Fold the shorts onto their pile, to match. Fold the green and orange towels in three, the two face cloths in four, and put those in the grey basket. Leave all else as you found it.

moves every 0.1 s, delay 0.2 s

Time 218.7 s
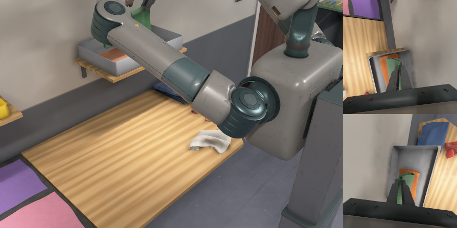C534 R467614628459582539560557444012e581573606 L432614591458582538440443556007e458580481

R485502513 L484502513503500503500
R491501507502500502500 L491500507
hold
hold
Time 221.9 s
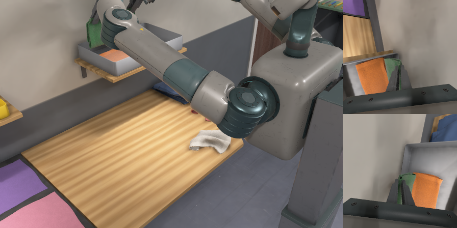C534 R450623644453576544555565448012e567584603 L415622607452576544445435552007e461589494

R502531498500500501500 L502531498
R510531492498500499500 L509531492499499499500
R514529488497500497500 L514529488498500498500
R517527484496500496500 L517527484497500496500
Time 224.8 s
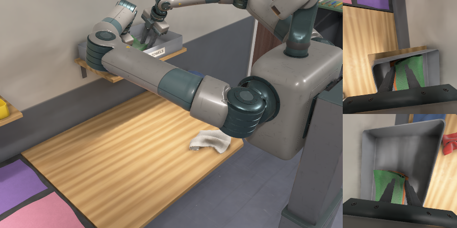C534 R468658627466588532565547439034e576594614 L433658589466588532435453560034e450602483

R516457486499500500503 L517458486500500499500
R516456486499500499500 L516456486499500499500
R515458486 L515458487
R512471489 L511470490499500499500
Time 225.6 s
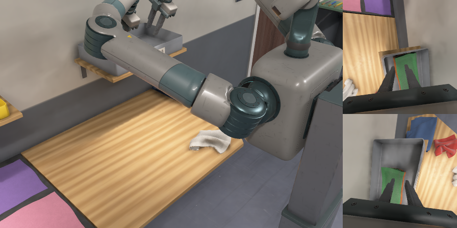C534 R476636619466589531565546439037e583582612 L441636582467589531435454561034e452589477

hold
hold
R502498499500500500500
hold
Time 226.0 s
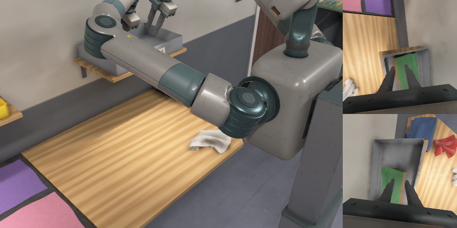C534 R476636619466589531565546439037e583581612 L441636582467589531435455561034e452589477

hold
hold
hold
R509499494499499499500 L508499495499500499503
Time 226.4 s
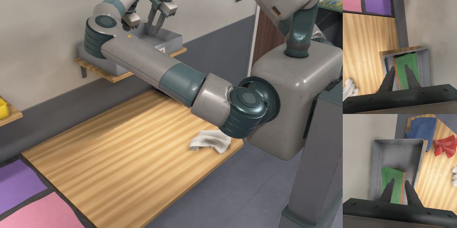C534 R476636619466589531565546439037e583581612 L441636582467589531435455561034e452589477

R520500488498498497500 L517499489498500498504
R534501481497497496500 L530501481497500496500e500495495
R546503477496495495503 L540503476496500495500e500493493
R553506475495495494500 L548506472495500494500
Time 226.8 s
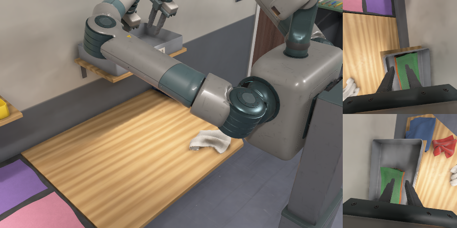C534 R478636618467590530566544439037e585581612 L443636581468590530434456561038e452589477

R555508477495494493500e533500513 L552508472494500494503
R554511479495494493500e532502512 L553510474494500494500
R552514481495493493500e532504512 L553514475494500494500
R548521485496490493500 L552520478495501494500
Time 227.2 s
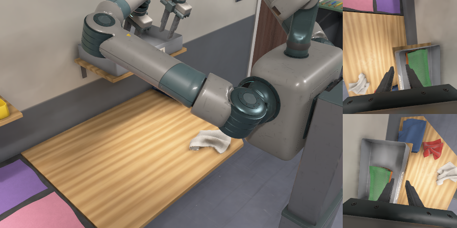C534 R494638610471593524572537441040e596580616 L457638572473593525432463563041e452586473

R545527488496487493500 L550527481495502494500
R540534492497486494500 L547534485495502495500
R537539494497486494500 L544539489496502495500
R534542496498487495500 L542542491496502496500
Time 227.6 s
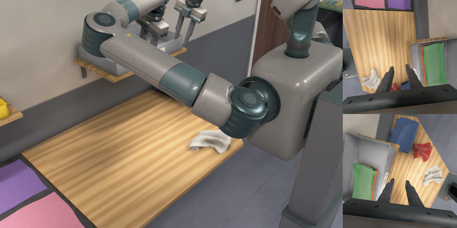C534 R510644604476596516580529448040e607583620 L474644564478596520431471566041e452586474

R532543496498488495500 L541543492497502496500e501519519
R530544496498489496500 L540544493497502496500e503519521
R529545496498490496500 L539544493497501496500
R529545497498490496500e516524508 L539545494497501496500
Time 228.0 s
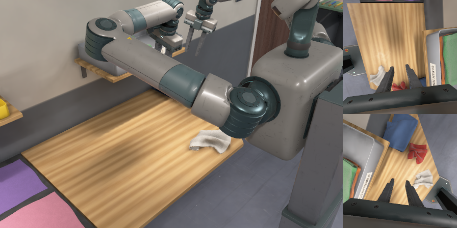C534 R522658602479597510589523461040e616591625 L488658560483597516431477569041e452592479

R527545496499489496500 L539545494497501497500
R527545495499489496500 L539545494497502497500
R526545494499489496500 L539545494497502497500
R526544493499489496500 L539544494498502497500
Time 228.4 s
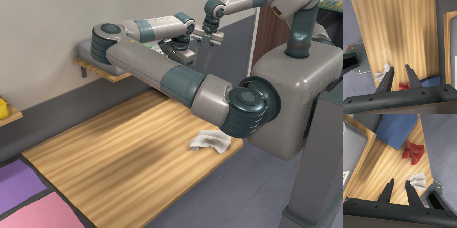C534 R532674601483598505594518472040e623600628 L502674558487598512431482570041e454599487

R526543492499489496500 L540544494498502497500
R525543491500490497500e510521504 L540544494
R525543490500490498500e510521503 L540543494499502498500
R524543490500490498500e507521502 L540543494499502498500
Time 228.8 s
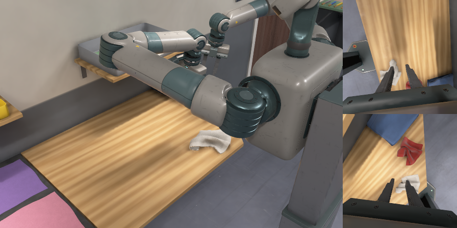C534 R541690599487599502598514484040e627608630 L515689556490599509432487572041e457608496

R524543490500490498500e507523502 L541543494499502498500
R523543490500491498500 L541543494499502498500
R523543490500491498500 L540543495499502498500
R522543490500490498500 L539544496498502498500
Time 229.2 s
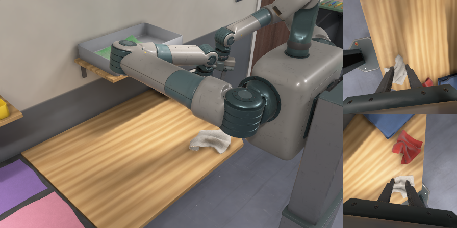C534 R549705596489599500599511496040e630616630 L528705554492599508434489574041e463619506

R522544490501489498500 L539544496e525535524
R521545490501488497500 L538545496498502498500e526535522
R520547490501487497500 L536546496499502498500
R516548491500489497500e492525499 L530549498499502498500
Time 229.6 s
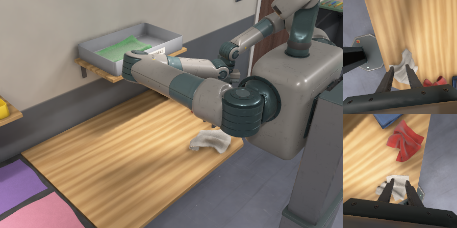C534 R556720593491600499599509507040e633624631 L542720553494600505435492576041e471631515

R513549491500492498500e492525499 L523550499
R509543492500495499500e491524498 L515544500500501499500
R507535494e494521498 L510535500
R504521496e497513499 L506521499
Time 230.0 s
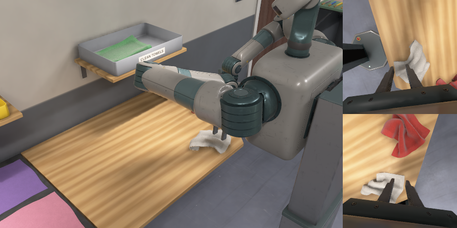C534 R562736590495600498598505521040e631633631 L553736552496600504437495577041e480644520

L503509498500500500500
L501501499
hold
hold
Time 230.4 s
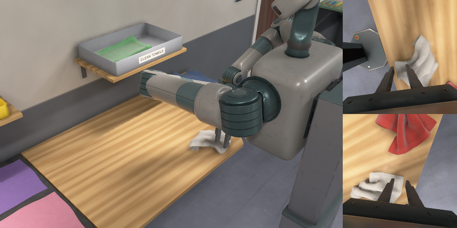C534 R564746589495600498597505523040e629638630 L555746552497600504437495577041e483651520

hold
hold
R499499499 L499499499
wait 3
R501507497 L501508498
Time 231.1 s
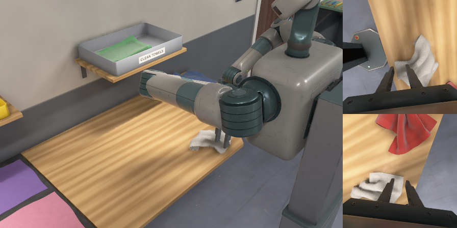C534 R564746589495600498597505522040e629638630 L555746552497600504437495577041e483651520

R501516496 L502517497
R501522496 L502523496
R501522498 L501522497
R501518499 L501517498
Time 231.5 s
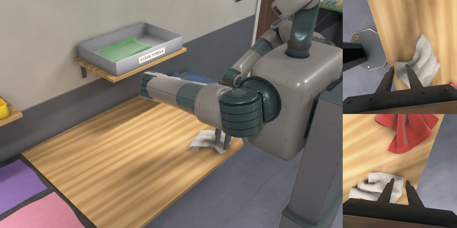C534 R564749588495600498597505522040e629639630 L555749552497600503437495577041e483653520

R500513499 L501513498
R500507498
L500503498
hold
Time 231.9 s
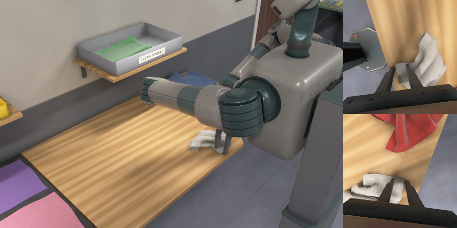C534 R564755588495600498597505522040e627644629 L556755552497600504437495577041e484657519

R500501499500500500500
hold
hold
R499502498500500500496 L499502499500500500494
R498502498500500500490 L498503500499500500488
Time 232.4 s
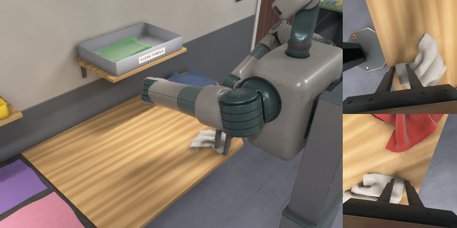C534 R564755588494600498597506522040e628644629 L556755552496600504437494577041e485658519

R497502498 L498503501
R497502498500500499494 L498503501499500499494
R496502498 L497503502
R496502498500500499494 L497503502500500499494
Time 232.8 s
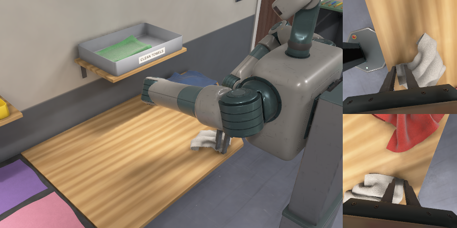C534 R563755588494600498597507522024e627644629 L555755552496600504437494577023e485658520

R496502498 L496503503
R496502498500500499495 L496503502500500500495
R496502498 L496503503
R496502498501500500494 L496503502500500500494
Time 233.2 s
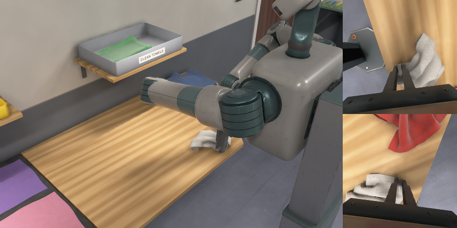C534 R561755588494600498597506522012e626644629 L554755553497600504437495577012e484657519

R495503498501500500494 L495503503500500500494
R495503498 L495503503
hold
hold
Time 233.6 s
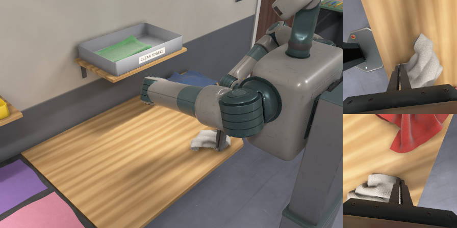C534 R560755587494600499597506522005e624645629 L554755554497600504437495578005e484657519

R499503499500500500490 L498503500499500500490
L498503500
hold
hold
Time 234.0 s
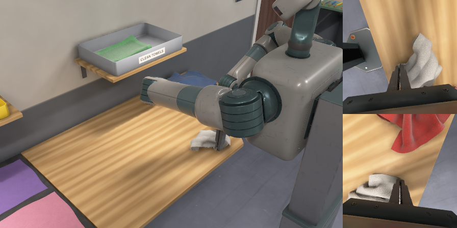C534 R559755587495600499597506522004e623645629 L553755555497600504437495578004e484657519

R501495501500502500500e500494501 L496495499
R502486502500504500500 L492487497500499500500
R502473503500506500500 L486474495
R501463501500508499500 L481463492e479471492
